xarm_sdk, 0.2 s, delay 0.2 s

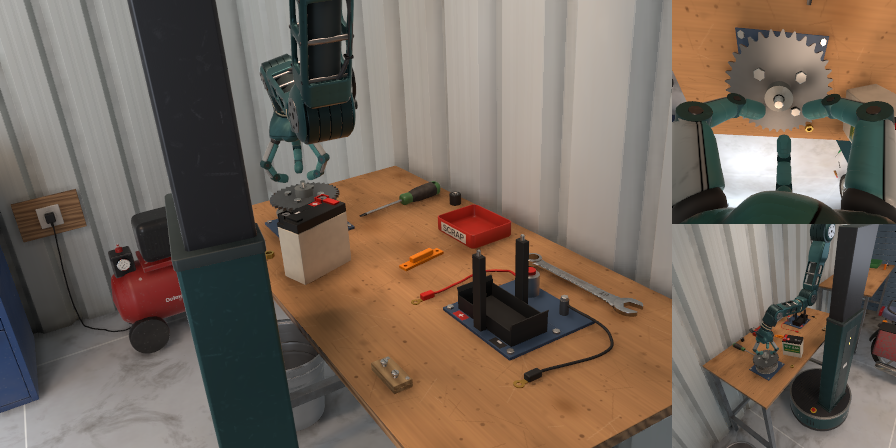R 89 440 119, 0 -1 -100, -27 -96 1, 46, tips 0 -32 136, 27 16 137, -27 16 137. Base. Camera -140 -801 573, 21 89 -41, 95 -28 -11
arm.set_servo_cartesian([88.7, 439.8, 119.0, 179.6, 0.0, -15.7])
arm.set_gripper_position(265)
arm.move_thumb(0.0, -31.5, 136.3)
arm.move_index(27.1, 15.7, 136.7)
arm.move_middle(-27.1, 15.6, 136.8)
base.move(0.0, 0.0, 0.0)

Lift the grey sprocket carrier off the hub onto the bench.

arm.set_servo_cartesian([97.8, 449.1, 80.3, 180.1, 0.1, -17.2])
arm.set_gripper_position(267)
arm.move_thumb(0.0, -31.5, 136.4)
arm.move_index(27.1, 15.9, 136.7)
arm.move_middle(-27.0, 15.8, 136.7)
